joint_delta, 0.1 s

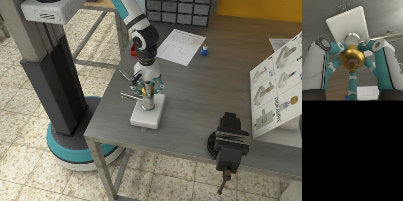R joints 30 49 86 0 45 -138, 587 -299 143, 0 0 -100, -31 95 0, 48, tips 0 -32 145, 30 -10 145, 19 25 145, -18 26 145, -30 -10 146. Torso joints 869. Base. Camera 787 -995 878, -17 65 -74, 97 24 -2

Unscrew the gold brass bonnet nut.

R500498502500495275485t500521490i471509484m482477484r517475484l529511483 B500500500
